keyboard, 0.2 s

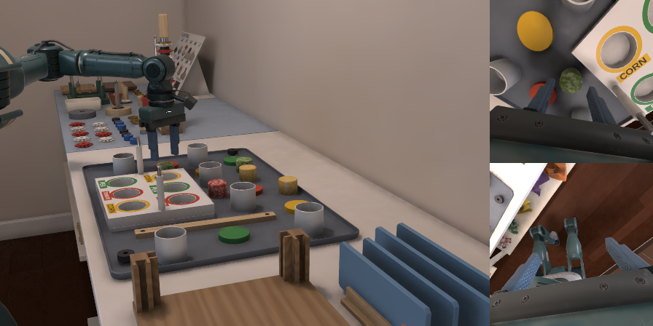R -419 152 698, 0 100 0, -27 0 -96, 110. L -207 381 1381, 0 100 0, -65 0 -76, 55. Base. Camera 448, -1 29 96, 100 2 0

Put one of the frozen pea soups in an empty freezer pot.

L> a1 f15
